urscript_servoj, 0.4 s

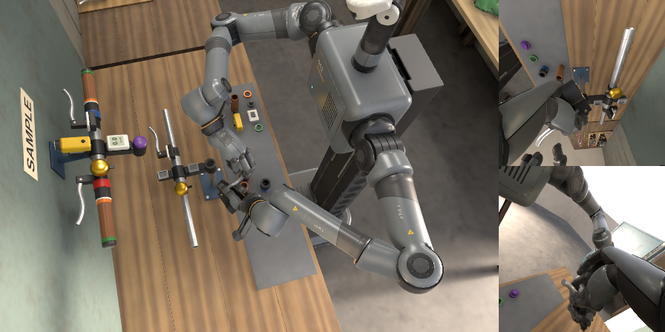R joints 58 39 -46 114 112 -64 -45, 401 114 1213, -11 36 -93, -46 81 36, 35, tips 17 21 124, 26 73 125, 6 73 125, -13 40 67. L joints 8 95 -23 142 106 -28 168, 465 136 1157, 55 -84 -4, 24 10 97, 0, tips 17 -45 121, 24 -57 124, 6 -50 123, -14 -43 57. Torso joints 819. Base. Camera 521 539 2210, -13 -39 -91, -97 25 3
servoj([1.0178, 0.6728, -0.8035, 1.9977, 1.9471, -1.1201, -0.7838]) # right
rq_move(161) # right
set_thumb([0.017, 0.021, 0.124]) # right
set_index([0.026, 0.073, 0.125]) # right
set_middle([0.006, 0.073, 0.125]) # right
set_ring([-0.013, 0.040, 0.067]) # right
servoj([0.1428, 1.6607, -0.4015, 2.4743, 1.8518, -0.4820, 2.9249]) # left
rq_move(255) # left
set_thumb([0.017, -0.045, 0.121]) # left
set_index([0.024, -0.057, 0.124]) # left
set_middle([0.006, -0.050, 0.123]) # left
set_ring([-0.014, -0.043, 0.057]) # left
set_torso([0.819])
set_base([0.000, 0.000, 0.0000])

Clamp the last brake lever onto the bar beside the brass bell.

servoj([0.9940, 0.6462, -0.8454, 1.9907, 1.8987, -1.0921, -0.8131]) # right
servoj([0.1431, 1.6615, -0.4012, 2.4747, 1.8519, -0.4824, 2.9257]) # left
rq_move(253) # left
set_thumb([0.017, -0.053, 0.118]) # left
set_index([0.024, -0.052, 0.122]) # left
set_middle([0.006, -0.046, 0.121]) # left
set_ring([-0.013, -0.043, 0.057]) # left
set_base([0.000, 0.000, 0.0002])
